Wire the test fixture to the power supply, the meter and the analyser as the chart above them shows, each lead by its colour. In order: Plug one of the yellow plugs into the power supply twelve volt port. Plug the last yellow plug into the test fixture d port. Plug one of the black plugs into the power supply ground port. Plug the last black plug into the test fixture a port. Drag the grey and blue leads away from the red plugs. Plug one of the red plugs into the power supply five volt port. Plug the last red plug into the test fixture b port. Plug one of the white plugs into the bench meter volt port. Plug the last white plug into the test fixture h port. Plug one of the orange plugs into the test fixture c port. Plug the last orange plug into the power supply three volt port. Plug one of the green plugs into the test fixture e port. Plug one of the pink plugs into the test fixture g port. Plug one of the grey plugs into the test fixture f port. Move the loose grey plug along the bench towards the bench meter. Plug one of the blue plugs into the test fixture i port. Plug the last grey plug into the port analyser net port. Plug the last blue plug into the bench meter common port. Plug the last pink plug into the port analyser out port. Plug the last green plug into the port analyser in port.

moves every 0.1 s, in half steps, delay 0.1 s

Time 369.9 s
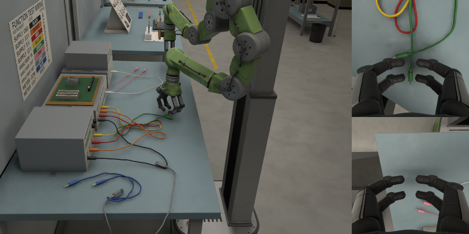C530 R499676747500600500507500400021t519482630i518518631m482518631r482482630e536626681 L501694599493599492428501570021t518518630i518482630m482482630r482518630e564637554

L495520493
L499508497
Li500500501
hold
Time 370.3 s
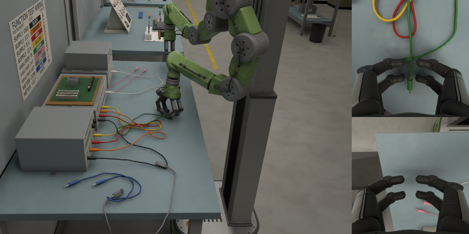C530 R499676747500600500507500400021t519482630i518518631m482518631r482482630e536626681 L501697598490599489429501570020t518518630i518482629m482482630r482518630e564638554

hold
Li500499502
Lt500495500i500504501m500505500r500495500
hold
Li500504501m500505500r500495500
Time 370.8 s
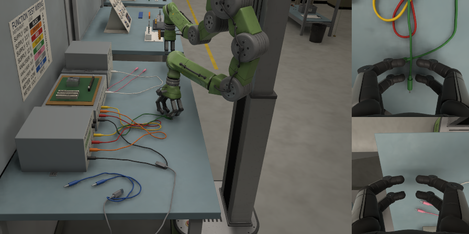C530 R499676747500600500507500400021t519482630i518518631m482518631r482482630e536626681 L501697598490599489429501570016t518516631i518484630m482484630r482516631e564638554

Lt500497500i500504501m500505500r500495500
Lt500497500i500504501m500505500r500495500
Lt500497500i500504501m500505500r500495500
Lt500496500i500504501m500505500r500495500
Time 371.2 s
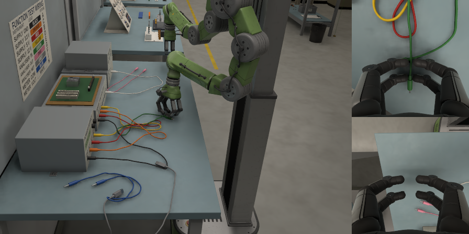C530 R499676747500600500507500400021t519482630i518518631m482518631r482482630e536626681 L501697598490599489429501570005t518511631i518490629m482490631r482510631e564638553

Lt500496500i500504501m500501500r500499500
Lt500496500i500503501m500500499r500500499
Lt500496500i500502501m500499499
Lt500498498i500502499m500506497r500494497
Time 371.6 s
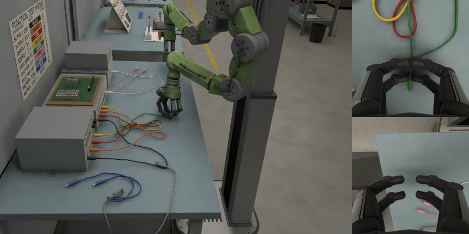C530 R499676747500600500507500400021t519482630i518518631m482518631r482482630e536626681 L501697598490599489429501570000t518508631i518494630m482490631r482510631e564638553

Lt500492493i500512492m500516491r500484491
Lt500492493i500513492m500516491r500484491
Lt500491494i500513492m500516490r500484490
Lm500517489r500483489
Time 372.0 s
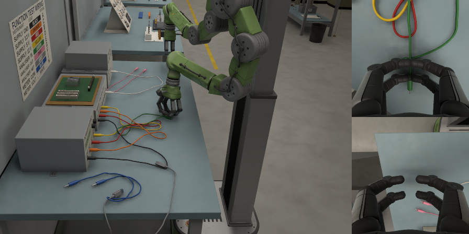C530 R499676747500600500507500400021t519482630i518518631m482518631r482482630e536626681 L501697598490599489429501570000t518506629i518496629m482491631r482508631e564638553

Lt500491494i500514491m500518489
L501492498504500498500i500515490m500519488r500482488
L501480498506500494500t500490493m500519487r500481487
L499472497510500490500i500516489m500520486r500480486
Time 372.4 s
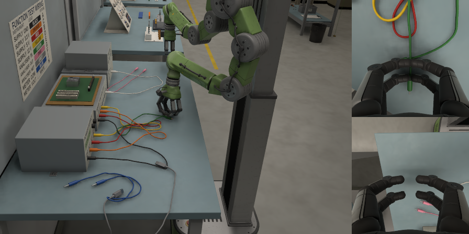C530 R499676747500600500507500400021t519482630i518518631m482518631r482482630e536626681 L501696598491599490429500570000t518506629i518496629m482492631r482508631e565638554

L499474497516500484500t500489493i500517489
L501482498515500486500t500489492i500517488m500521485r500479485
L500490500t500488492i500518487m500522485r500478485
Lt500488491i500519486m500522484r500477484
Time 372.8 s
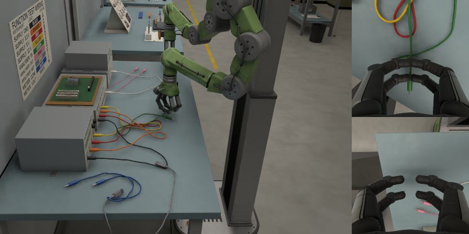C530 R499676747500600500507500400021t519482630i518518631m482518631r482482630e536626681 L501692598500600499429500570000t518506629i518496629m482492631r482508631e565637556

Lt500487491m500523483r500477483
Lt500489492i500517487m500522484r500479484
Lt500494495i500512492m500516489r500484489
Lt500498498i500505496m500511494r500490494
Lt500502500i500499500m500504498r500496498
Lt500502500i500498500
hold
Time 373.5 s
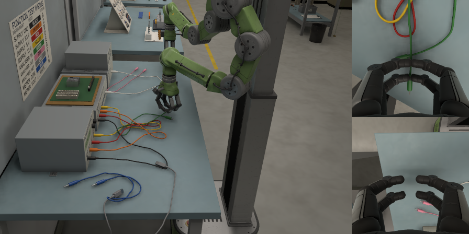C530 R498676747500600500507500400021t519482630i518518631m482518631r482482630e536626681 L500691598500600500429500570000t518507630i518495629m482492631r482508631e564637556

Lt500499499i500502498m500507496r500493496
L501494498500498500500t500490493i500514490m500519487r500481487
L497476498500492500500t501483487i500524480m500529476r500472476
L488460498499478502500t501486489i500519484m500526478r500474479
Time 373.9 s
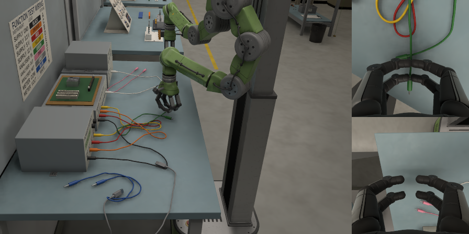C530 R498676747500600500507500400021t519482630i518518631m482518631r482482630e536626681 L500690598500600500428501569000t518507628i518496628m482492631r482508631e564637556

L470452499500452504500t500490493i500517488m500523483r500477483
L454454499500430504500t499484488i500524480m500530474r500470474
L447460500497418505500t499483488i500525479m500530473r500470473
L446470501495414504500t500483487i500526478m500531472r500469472
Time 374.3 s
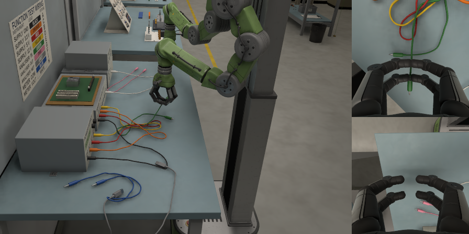C530 R499676747500600500507500400021t519482630i518518631m482518631r482482630e536626681 L492680598498600498405498530000t518506628i518496628m482492631r482508631e558636561

L446482506494412503500t501483487
L446490506494412503500
L447496509494412503500
L446498510494412503500t500482486i500527477
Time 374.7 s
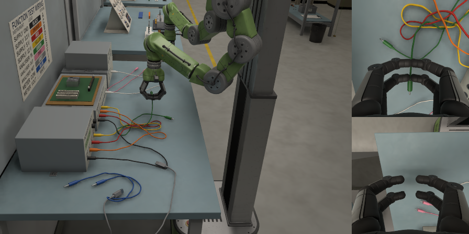C530 R498676747500600500507500400021t519482630i518518631m482518631r482482630e536626681 L480678599499600492405496468000t519506628i518496628m482492631r482508631e546637568

Re500502500 L445498512495414501500e437482533
L444500514495414501500
L444506514494416499500t499482486
L444512514494416499500
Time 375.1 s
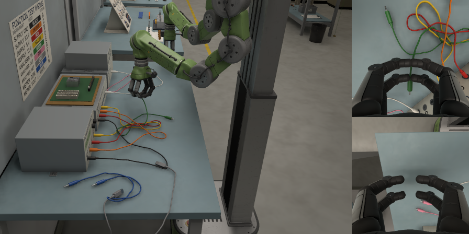C530 R498677747500600500507500400021t519482630i518518631m482518631r482482630e536626681 L468678602505599488442493419000t519505629i518496629m482492631r482508631e532634575

L443520516496418500500
L443528516497424498500
L437532513497434498500
L435532509498448499500
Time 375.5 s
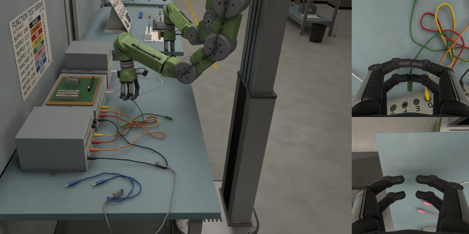C530 R498676747500600500507500400021t519482630i518518631m482518631r482482630e536626681 L456684606514598489492490401000t518505629i518496629m482492631r482508631e517632581

L442528504502470501500
L457520498
L479510497
hold
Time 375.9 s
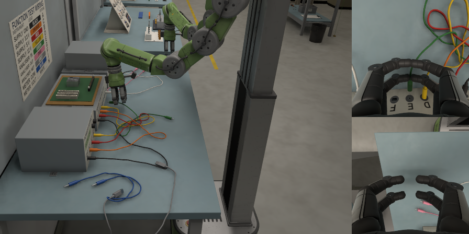C530 R498677747500600500507500400021t519482630i518518631m482518631r482482630e536626681 L446689607516598492506491401000t518505629i518496629m482492631r482508631e508629582

hold
hold
hold
L493502496498500499500
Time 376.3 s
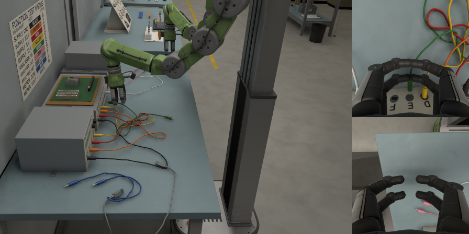C530 R499676747500600500507500400021t519482630i518518631m482518631r482482630e536626681 L446689606515599492505491401000t518505629i518496629m482492631r482508631e508629582

L482506495499500497500
L479506497
L481506496
L485500498
